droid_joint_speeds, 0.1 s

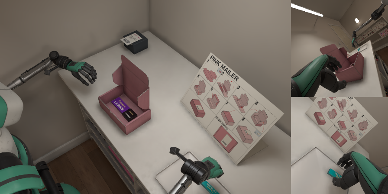R joints 83 65 -69 76 77 -56 7, 641 -423 887, 0 0 -100, 100 8 0, 43, tips 15 19 125, 21 76 125, 4 77 125, -13 76 122, -28 78 109. L joints 20 51 2 92 126 -68 -73, 523 276 907, 29 -63 -72, -31 65 -69, 41, tips 15 -19 125, 21 -75 126, 4 -75 125, -12 -76 122, -28 -78 109. Torso joints 191. Base. Camera 227 -647 1820, 38 55 -75, 81 -59 -2

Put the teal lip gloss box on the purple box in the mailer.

[0.03, -0.13, 0.05, -0.42, 0.07, -0.05, -0.25, 0.58, 0.000, 0.000, 0.000, 0.000, -0.009, -0.005, 0.003, -0.009, -0.005, 0.000, 0.000, 0.000, 0.000, 0.000, 0.000, -0.01, 0.00, 0.01, 0.00, 0.00, 0.00, 0.00, 0.57, 0.000, 0.000, 0.000, 0.000, 0.000, 0.000, 0.000, 0.000, 0.000, 0.000, 0.000, 0.000, 0.000, 0.000, 0.000, 0.000, 0.000, 0.000, 0.00]
